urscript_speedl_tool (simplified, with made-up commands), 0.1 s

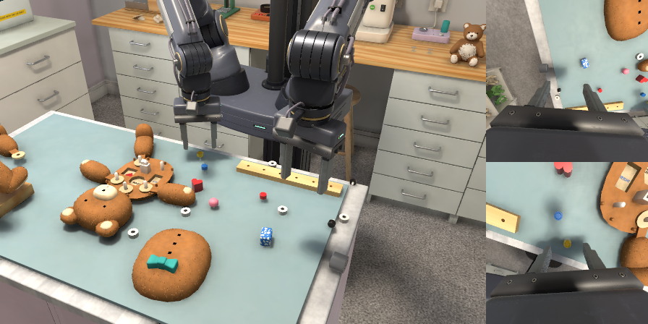R -111 568 925, 0 100 0, -100 0 -7, 60. L 108 442 601, 0 100 -1, -79 0 61, 63. Base. Camera 625, 0 56 83, 100 0 0

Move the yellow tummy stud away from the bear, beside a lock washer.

right: speedl(in_tool([0.000, 0.000, 0.000, 0.00, 0.00, 0.00]), a=5)
right: rq_move(115)
left: speedl(in_tool([0.000, 0.000, 0.000, 0.00, 0.00, 0.00]), a=5)
left: rq_move(108)
set_base([0.000, 0.000, 0.00])
